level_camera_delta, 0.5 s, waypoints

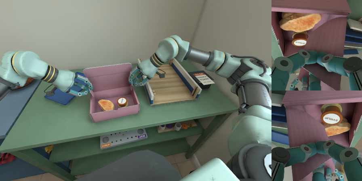R -10 373 468, -62 78 8, -35 -19 -92, 2, tips 0 -7 145, 7 1 146, -9 9 149. L -229 372 412, 51 78 38, -75 18 63, 2, tips 0 7 145, 6 -1 145, -9 -9 149. Base. Head -25 43. Camera 542, 0 68 73, 100 0 0

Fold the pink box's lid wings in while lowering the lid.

R505524480523491504511t500515491i478490485m524482481 L505525480521509508509t500485492i481508486m524518481 B500500500
